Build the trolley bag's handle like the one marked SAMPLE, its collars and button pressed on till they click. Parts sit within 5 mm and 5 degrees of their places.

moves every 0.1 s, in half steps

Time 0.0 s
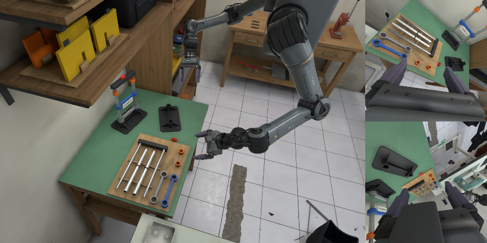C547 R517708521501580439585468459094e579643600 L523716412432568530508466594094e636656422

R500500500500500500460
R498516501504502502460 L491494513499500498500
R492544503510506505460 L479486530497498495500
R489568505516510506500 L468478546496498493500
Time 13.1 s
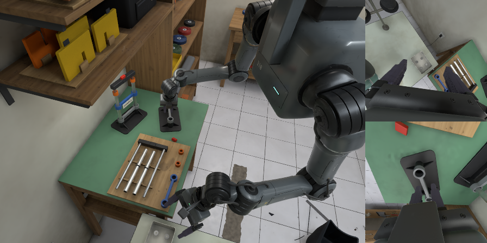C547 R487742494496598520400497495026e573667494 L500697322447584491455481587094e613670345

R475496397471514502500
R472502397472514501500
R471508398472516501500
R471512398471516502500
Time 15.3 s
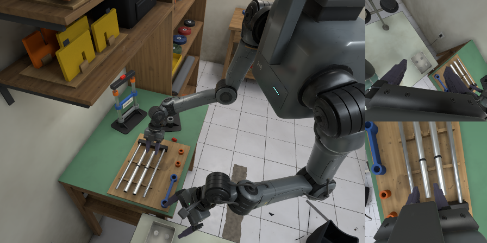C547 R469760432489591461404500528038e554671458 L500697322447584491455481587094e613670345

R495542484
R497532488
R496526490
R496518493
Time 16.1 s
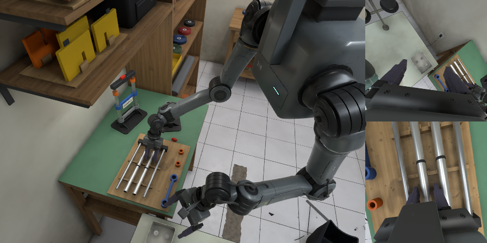C547 R468768428489591461404500528038e548669459 L500697322447584491455481587094e613670345

hold
hold
hold
hold
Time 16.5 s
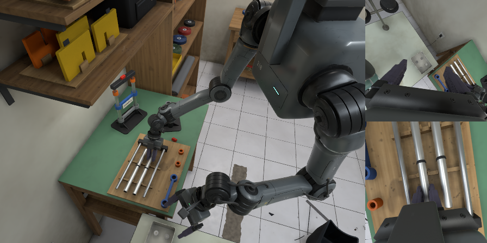C547 R468768428489591461404500528019e548669458 L500697322447584491455481587094e613670345

R500496500
R501472502e521506489
R500448504504496502500
R502446511511488510500
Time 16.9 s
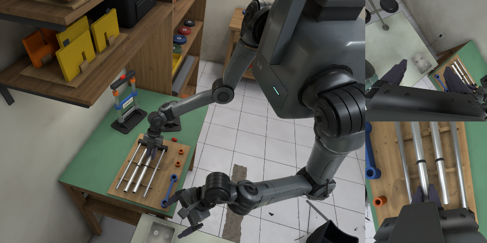C547 R468762429488592462404499527019e552670457 L500697322447584491455481587094e613670345

R505450518518480517500
R507454526521476518500
R508458528521476518500
R508460531521476518500
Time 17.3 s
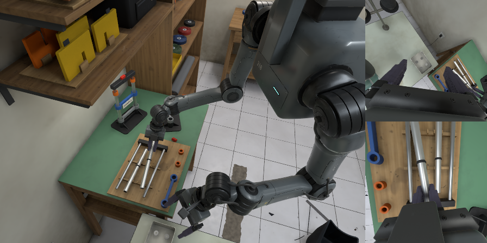C547 R470752434481595474402483509019e563672463 L500697322447584491455481587094e613670345

R509460532522476519500
R510460534522476519500
R510462534521476518500
R510462534521476518500
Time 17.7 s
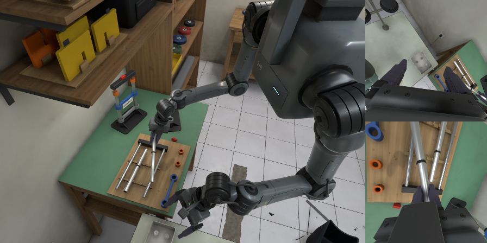C547 R472743441471595486406470487019e570672476 L500697322447584491455481587094e613670345

R510462534521476518500e526486567
R511462536521476518500
R511462536521478518500
R509462537521478518500
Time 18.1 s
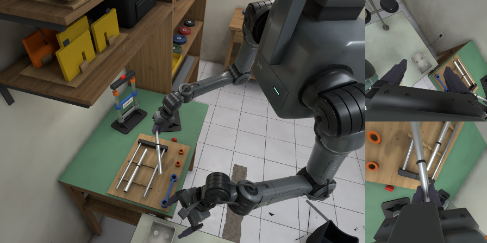C547 R474734449460592495415461465019e575668493 L500697322447584491455481587094e613670345

R509464537521476518500
R511464536522476519500
R513462535522476519500
R511462536521476518500e495448574
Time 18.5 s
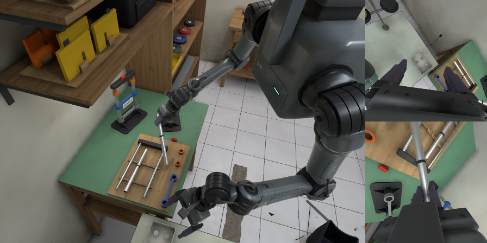C547 R477726457448585502429458443019e573658512 L500697322447584491455481587094e613670345

R511464536521476518500e494448565
R511464536521476518500
R510462539522476519500
R512464537522476519500
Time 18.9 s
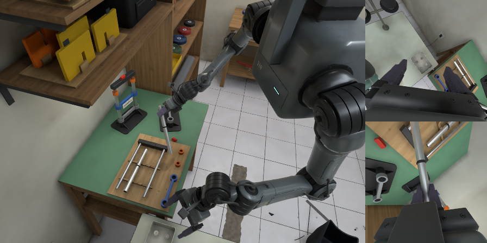C547 R479717465436577504448460425019e571645526 L500697322447584491455481587094e613670345

R513466535521476518500
R513464535521478518500
R511464536522478519500
R512464537522476519500
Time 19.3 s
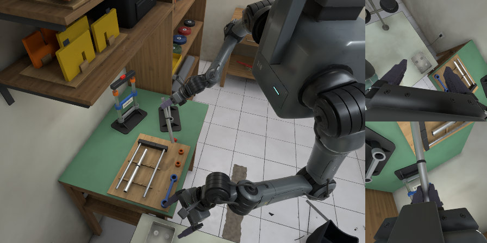C547 R482710473425566503468468411019e571635535 L500697322447584491455481587094e613670345

R514464536522476519500
R514466536521476518500
R514468536521476518500
R514468536520476520500
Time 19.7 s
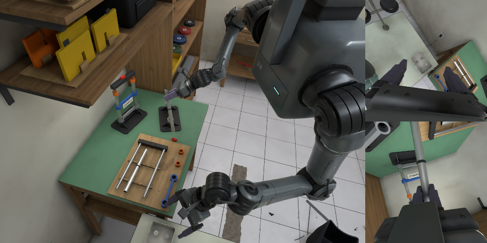C547 R485702482416555498489480403019e570623541 L500697322447584491455481587094e613670345

R515470535519478519500
R514476534520480516500
R512482530516482514500
R510492522512486511500
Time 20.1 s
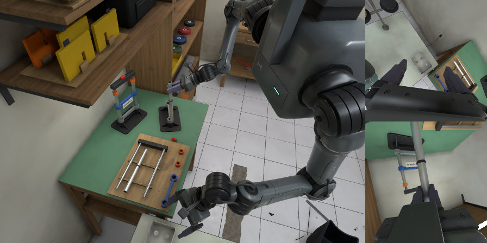C547 R488696489411544491507494400019e568613545 L500697322447584491455481587094e613670345

R508502516510490508500
R504504510506494506500
R500504504
R500504500
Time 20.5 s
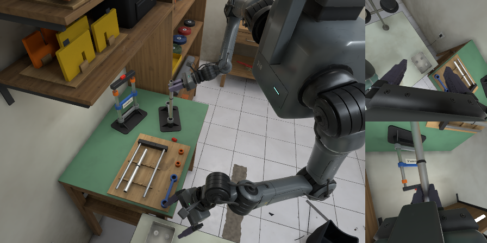C547 R489697491410541488513499401019e568612545 L500697322447584491455481587094e613670344

R500502500500500500500
R500500500
hold
hold
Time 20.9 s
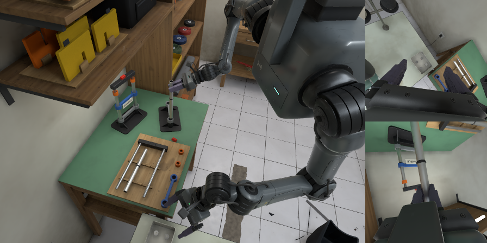C547 R489697491410541488513500401019e569612545 L500697322447584491455481587094e613670344

R498512501501500502500
R498522501
R500530500
R500530500502500499500
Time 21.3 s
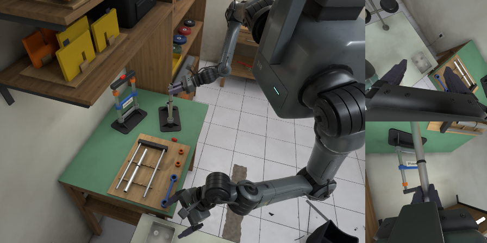C547 R489702491409540489513500401019e571617544 L500697322447584491455481587094e613670344

R500526500
R501520502
R500518500
R500518500
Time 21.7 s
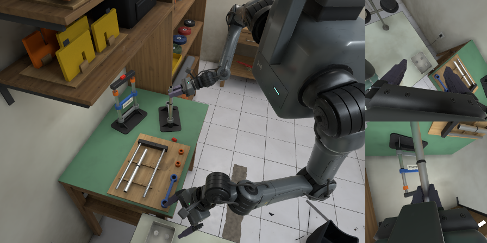C547 R489707491409541489513501401019e572621542 L500697322447584491455481587094e613670344

R500524500
R500530500
R500534500
R500534500
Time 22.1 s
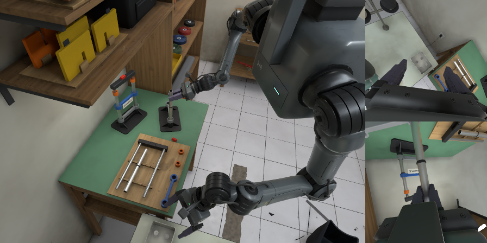C547 R489714492409541489513501401019e574626540 L500697322447584491455481587094e613670344

R500528500
R500520500
hold
hold
hold
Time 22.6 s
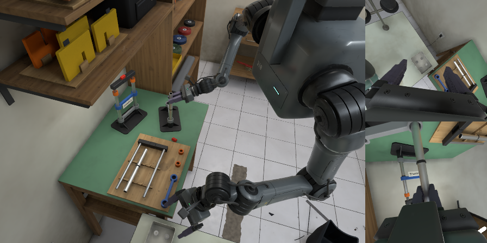C547 R489717491409541489513501401019e575630538 L500697322447584491455481587094e613670344

hold
hold
R501502502
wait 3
R503502501500500500519
hold
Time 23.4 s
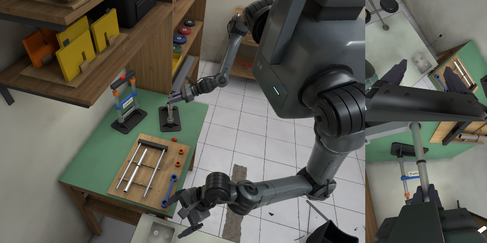C547 R489717492409540488513500401019e575630538 L500697322447584491455481587094e613670344

hold
R500502500
hold
hold
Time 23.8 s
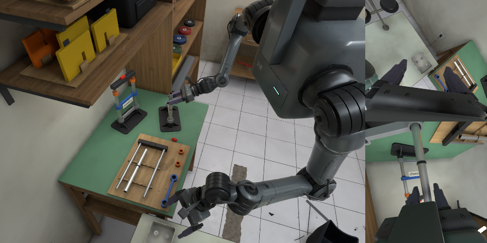C547 R489717492409540489513500401038e575630538 L500697322447584491455481587094e613670344

R514492500
R541480505
R559478503497504495500
R558486491488514489500
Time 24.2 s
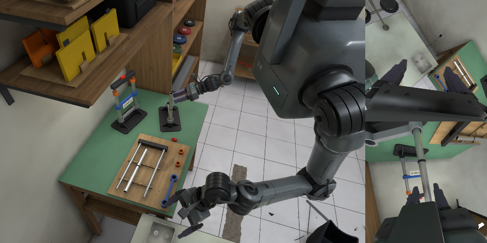C547 R497714492410542489512499401038e577625540 L500697322447584491455481587094e613670345

R550496478481522486500
R543502468478524483500
R536508460479524482500
R523514454479524482500
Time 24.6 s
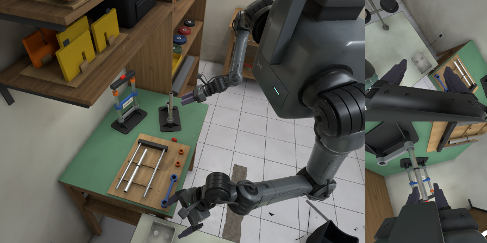C547 R507714486415552498493484402038e581627539 L500697322447584491455481587094e613670344

R512520448477524482500
R500522448477524482500
R490524452478524481500
R486528452478524481500
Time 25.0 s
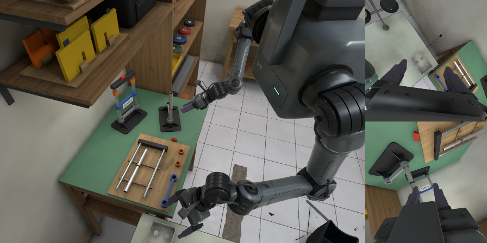C547 R508719475423564503471470409038e585636533 L500697322447584491455481587094e613670344

R483528454478524481500
R479528456478522481500
R476526458478524481500
R474528460478524481500
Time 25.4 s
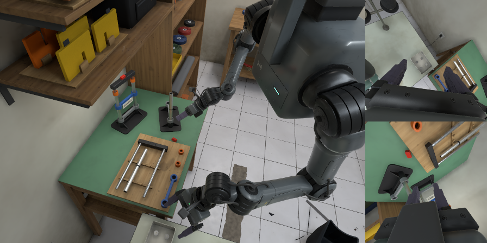C547 R503725465434575505450461422038e584645525 L500697322447584491455481587094e613670344

R471528459477524482500
R469528463477524482500
R467528464478524481500
R467528464478524481500
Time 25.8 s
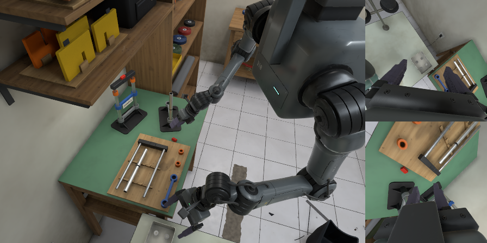C547 R496732456446584502432458441038e582653517 L500697322447584491455481587094e613670344

R466526462477522482500
R466526465477522482500e512550421
R465528468478524481500e509550409
R465528468478524481500e498546404
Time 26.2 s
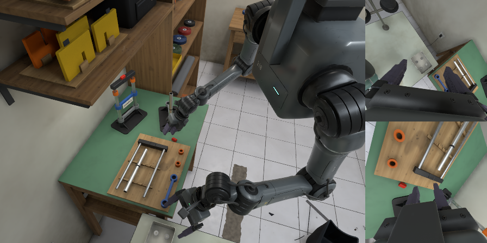C547 R489738449458591496416460462038e583664500 L500697322447584491455481587094e613670345

R463526469478524481500
R461526473478524481500
R458526472478524483500
R460528474479524482500
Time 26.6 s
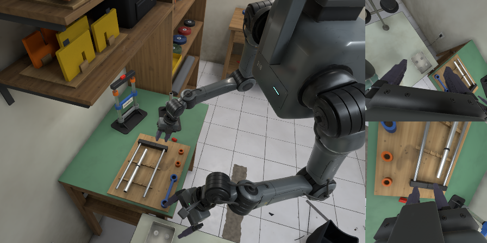C547 R480744442470594487406468485038e578671479 L500697322447584491455481587094e613670345

R457526477478522481500
R454524480477522482500
R454526484478524481500
R456526487479524482500
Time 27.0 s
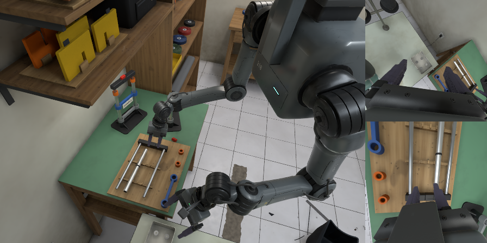C547 R470750437481595475402482507038e564673464 L500697322447584491455481587094e613670344

R457522492480522484500
R460518497483520485500
R467514500487516487500
R476510503489512490500
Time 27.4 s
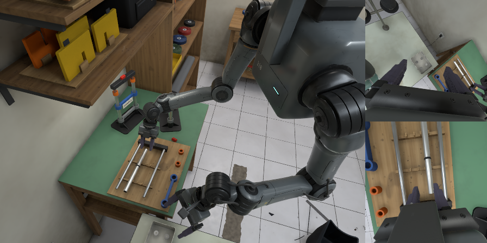C547 R461755436487593464403496523038e549669459 L500697322447584491455481587094e613670345

R486506504492508495500
R490504504496506498500
R494504502498504497500
hold
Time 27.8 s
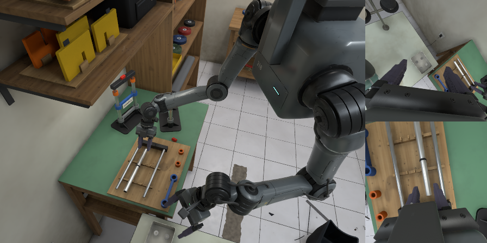C547 R459756436489591461404500528038e544668459 L500697322447584491455481587094e613670345

hold
hold
hold
hold
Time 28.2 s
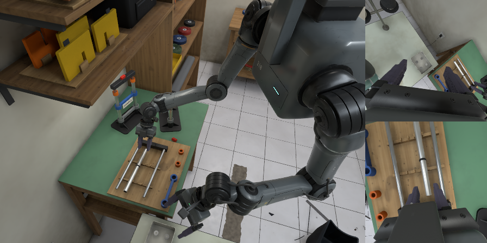C547 R459756437489591461404500528038e544668459 L500697322447584491455481587094e613670345

R496522490
R493544481
R493544481501500502500
R494536487
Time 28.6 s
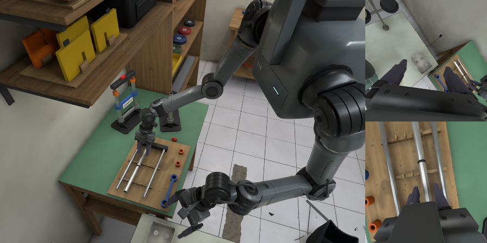C547 R458764433488591461404500528038e539666460 L500697322447584491455481587094e613670345

R496530490
R495522492
hold
R502502499
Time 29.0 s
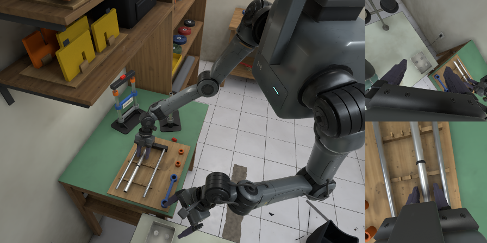C547 R457768432488591461404500528038e533663460 L500697322447584491455481587094e613670345

hold
R500500500500500500462
R499500498
hold
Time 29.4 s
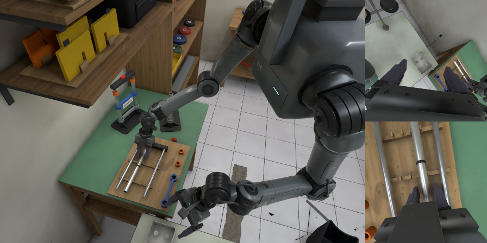C547 R457768432488591461404500528038e534663460 L500697322447584491455481587094e613670345

hold
hold
hold
R500496500
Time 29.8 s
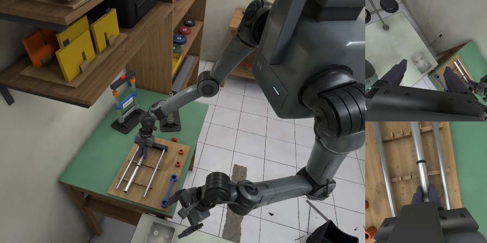C547 R457768432488592461404500528019e534663460 L500697322447584491455481587094e613670345

R497472502
R492444505506496501500e542518488
R480428520517492504500
R469420534527488504500
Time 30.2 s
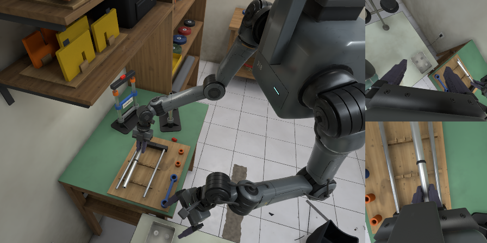C547 R454755434488594469403496524019e541666459 L500697322447584491455481587094e613670345

R468416551531486504500
R475414558532484506500
R484418565532484506500
R490422570532486506500
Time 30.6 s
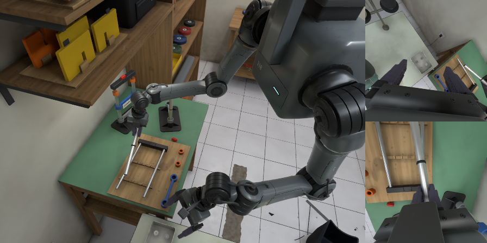C547 R449736448486599492401487510019e543667465 L500697322447584491455481587094e613670345

R494422577532486506500
R500426578534484505500
R506428579534484505500
R509430582532484506500
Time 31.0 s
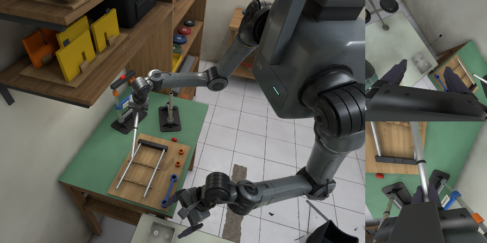C547 R450719466481597516402482494019e545667476 L500697322447584491455481587094e613670345

R514432586532486506500
R515434587533486507500
R520438587533486507500
R524440589534486505500
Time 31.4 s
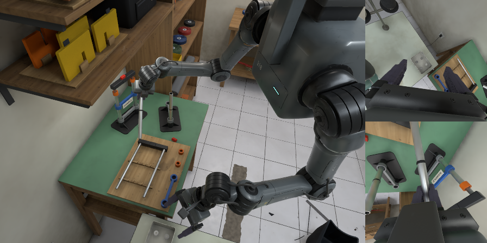C547 R454705485473589537405480478019e550665491 L500697322447584491455481587094e613670345

R526442590534484505500
R531446589532484506500
R536450591532486506500
R541454590534486505500
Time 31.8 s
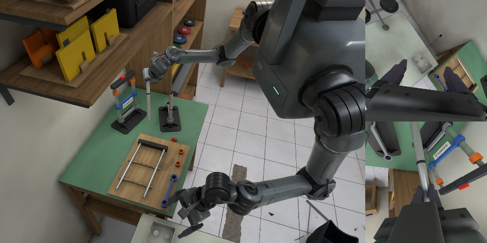C547 R461693505464576555409484462019e558657510 L500697322447584491455481587094e613670345

R545462590535486506500
R549470585532486506500
R548484569527486504500
R543498549521490503500
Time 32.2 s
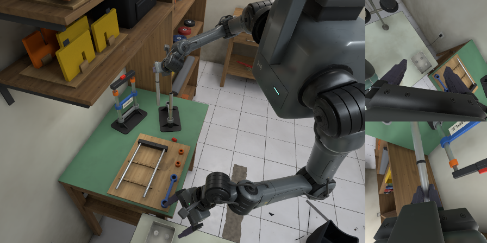C547 R472688522454560566414490449019e563632535 L500697322447584491455481587094e613670345

R540504541521492503500e458384550
R533508529515492502500e451410527
R523510518510494501500
R519516507507498500500
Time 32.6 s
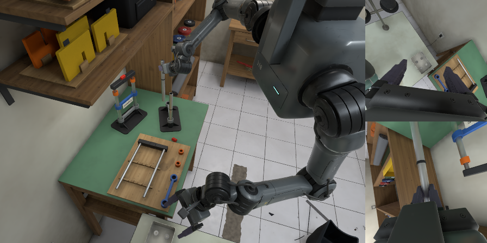C547 R478690527450551569417494444019e553611543 L500697322447584491455481587094e613670344

R519516507508498502500
R520516509508496502500
R519514512510496501500
R521520508509498499500
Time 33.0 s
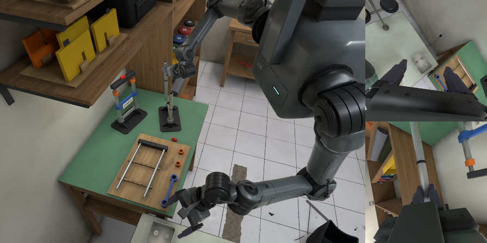C547 R482693529447546571419497442019e545608542 L500697322447584491455481587094e613670344

R524526504512496500500
R518522498510494501500
R510514496507496503500
R507510500
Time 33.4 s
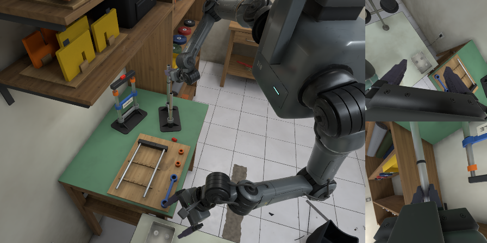C547 R486697529444541572421499439019e541611539 L500697322447584491455481587094e613670344

R503504501502500499500
R500500500
hold
hold
hold
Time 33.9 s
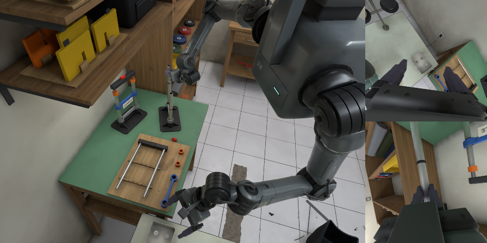C547 R486697529445541573421500439019e541612539 L500697322447584491455481587094e613670344

R498510501501500502500
R498522501
R497528499
R500530500
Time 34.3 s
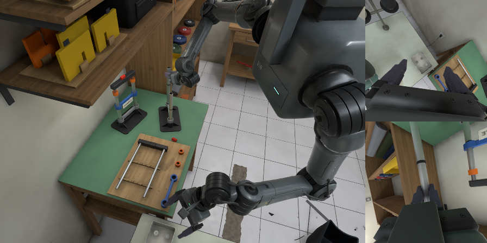C547 R486701529444540573421500439019e537614536 L500697322447584491455481587094e613670344

R501526502
R500520500
R500516500
R500518500
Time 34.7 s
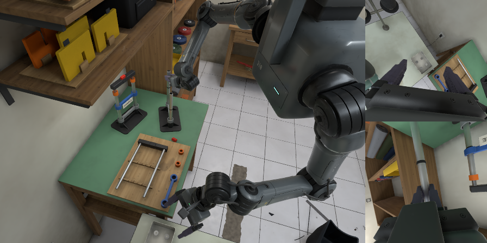C547 R486706529444540573421500439019e534617533 L500697322447584491455481587094e613670344

R500526500
R500534500
R502536499
R500534500
